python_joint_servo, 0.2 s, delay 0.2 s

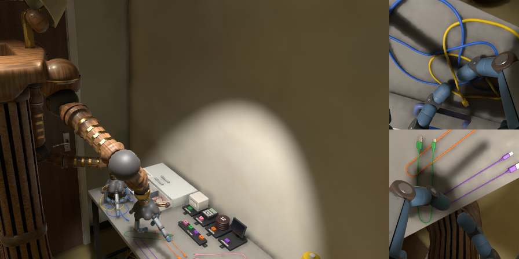R joints 84 80 -145 119 34 -45 -126, 405 -420 149, 20 4 -98, -96 -18 -20, 23, tips 0 -21 163, 146 0 158, 0 21 163, -146 0 157. L joints -21 -8 -8 94 -1 -82 5, 439 33 16, 7 -3 -100, -91 40 -7, 20, tips 0 20 163, 145 0 158, 0 -20 163, -145 0 159. Torso joints 677. Base. Camera -294 -1619 1277, 57 72 -38, 80 -60 6
right.servo_j([1.462, 1.392, -2.523, 2.085, 0.592, -0.786, -2.199])
right.gripper.move(0.023)
right.move_thumb(0.000, -0.021, 0.163)
right.move_index(0.146, 0.000, 0.158)
right.move_middle(0.000, 0.021, 0.163)
right.move_ring(-0.146, 0.000, 0.157)
left.servo_j([-0.359, -0.134, -0.145, 1.641, -0.024, -1.432, 0.086])
left.gripper.move(0.020)
left.move_thumb(0.000, 0.020, 0.163)
left.move_index(0.145, 0.000, 0.158)
left.move_middle(0.000, -0.020, 0.163)
left.move_ring(-0.145, 0.000, 0.159)
torso.move(0.677)
base.move(0.000, 0.000, 0.000)

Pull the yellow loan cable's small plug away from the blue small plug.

right.gripper.move(0.022)
right.move_index(0.146, 0.000, 0.157)
left.servo_j([-0.358, -0.133, -0.145, 1.622, -0.024, -1.411, 0.086])
left.move_index(0.146, 0.000, 0.158)
left.move_ring(-0.146, 0.000, 0.158)
